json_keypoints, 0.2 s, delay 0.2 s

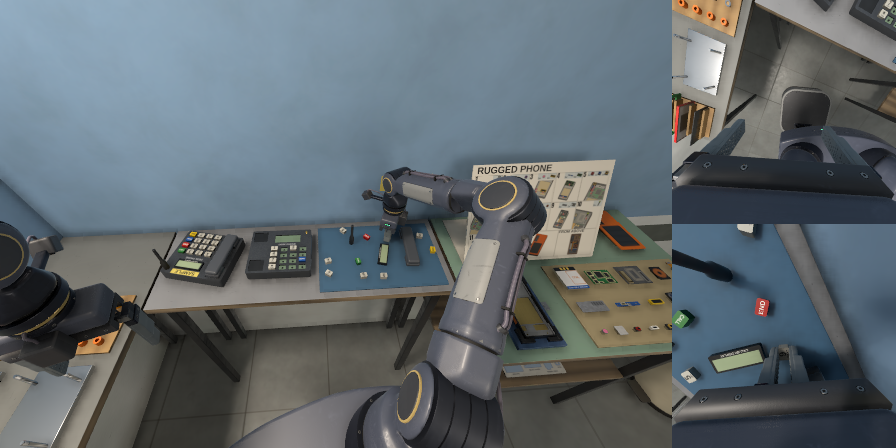R 548 -403 24, 0 0 -100, 74 -68 0, 14. L 300 231 290, 0 0 -100, 0 -100 0, 110. Base. Camera 48 -29 703, 65 -25 -72, -35 -94 0
{"right": {"points": [548.1, -402.7, 143.6, 535.4, -391.6, 23.6, 560.3, -414.5, 23.6]}, "left": {"points": [299.9, 231.0, 409.5, 299.6, 166.2, 289.4, 299.6, 296.2, 289.6]}, "base": [0.0, 0.0, 0.000]}

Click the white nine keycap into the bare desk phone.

{"right": {"points": [547.9, -395.6, 166.9, 540.6, -388.7, 46.9, 554.4, -403.1, 46.9]}, "left": {"points": [299.8, 231.2, 409.5, 299.6, 166.2, 289.6, 299.5, 296.2, 289.5]}, "base": [0.1, 0.0, 0.000]}
